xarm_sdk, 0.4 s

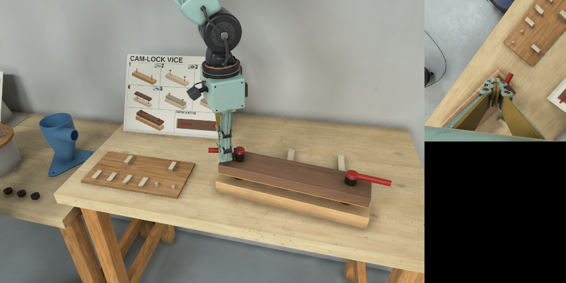R 789 387 962, 2 2 -100, -50 86 0, 0. Camera 975 -331 1490, -25 80 -55, 96 27 -4
arm.set_servo_cartesian([788.5, 387.5, 962.0, 179.7, 1.3, -149.8])
arm.set_gripper_position(0)

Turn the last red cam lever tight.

arm.set_servo_cartesian([812.7, 465.4, 960.5, 180.0, -0.1, -150.0])
arm.set_gripper_position(1)
